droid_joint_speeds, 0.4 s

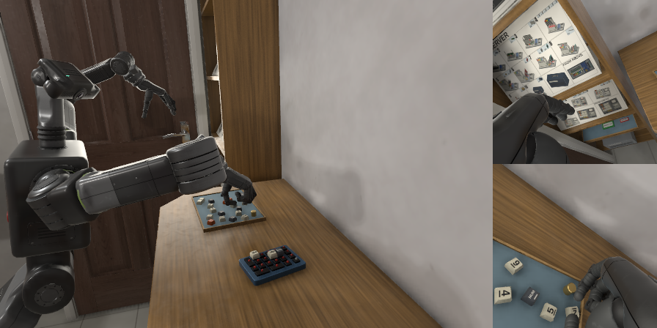R joints 119 41 -106 116 65 -86 99, 515 -172 46, 0 0 -100, 92 -40 0, 8, tips 18 30 107, 18 63 108, 7 43 74, -10 40 66, -22 39 59. L joints 5 128 43 109 115 -78 42, 407 274 310, 0 0 -100, -100 0 0, 96, tips 15 12 123, 21 -106 124, 4 -106 125, -13 -107 122, -28 -104 102. Torso joints 190. Base. Camera 118 -959 451, 46 84 -29, 87 -49 -5

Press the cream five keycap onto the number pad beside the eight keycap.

[-0.11, -0.06, -0.03, 0.00, -0.13, 0.13, -0.04, 0.91, 0.000, 0.000, 0.000, 0.000, 0.000, 0.000, 0.000, 0.000, 0.000, 0.000, 0.000, 0.000, 0.000, 0.000, 0.000, 0.00, 0.00, 0.00, 0.00, 0.00, 0.00, 0.00, 0.00, 0.000, 0.000, 0.000, 0.000, 0.000, 0.000, 0.000, 0.000, 0.000, 0.000, 0.000, 0.000, 0.000, 0.000, 0.000, 0.001, 0.000, 0.000, 0.000]
